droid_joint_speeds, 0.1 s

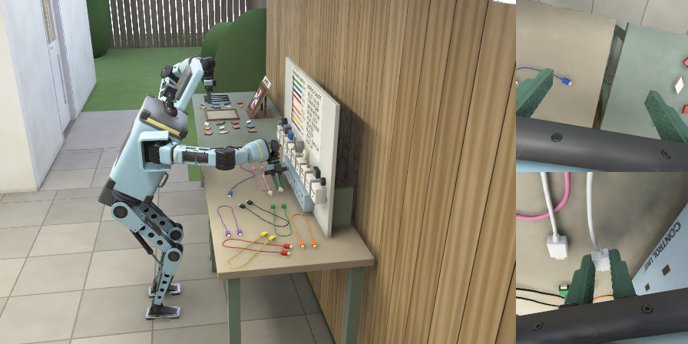R joints 119 26 -95 69 -115 97 -67, 661 -283 37, 16 -47 -87, 95 32 0, 19. L joints 22 123 47 112 -44 106 -135, 336 328 338, 0 0 -100, 0 100 0, 110. Torso joints 375. Base. Camera 254 -2586 1160, 12 91 -41, 99 -13 0

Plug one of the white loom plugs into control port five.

[0.10, 0.36, -0.02, 0.62, -0.10, -0.36, -0.71, 1.00, 0.00, 0.00, 0.00, 0.00, 0.00, 0.00, 0.00, 0.00, 0.000, 0.000, 0.000, 0.00]
